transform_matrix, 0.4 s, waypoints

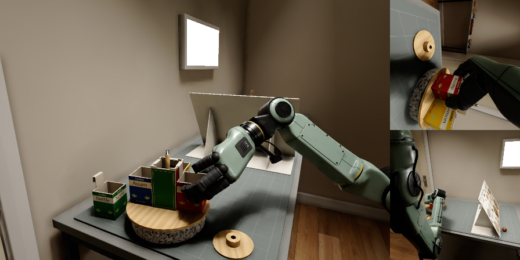R 501 449 111, 66 47 -58, -58 81 -1, 53, tips 19 19 149, 31 91 150, 8 91 150, -14 52 68. Base. Camera 123 780 375, 73 -64 -26, -66 -75 0
matrix: -0.467 -0.584 0.664 0.501 -0.346 0.812 0.471 0.449 -0.814 -0.010 -0.581 0.111; gripper: 0.053; thumb: 0.019 0.019 0.149; index: 0.031 0.091 0.150; middle: 0.008 0.091 0.150; ring: -0.014 0.052 0.068
base: 0.000 0.000 0.000

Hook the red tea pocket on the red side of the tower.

matrix: -0.426 -0.680 0.597 0.506 -0.403 0.733 0.547 0.442 -0.810 -0.008 -0.586 0.111; gripper: 0.038; thumb: 0.020 0.030 0.148; index: 0.030 0.086 0.150; middle: 0.008 0.086 0.149; ring: -0.014 0.051 0.068
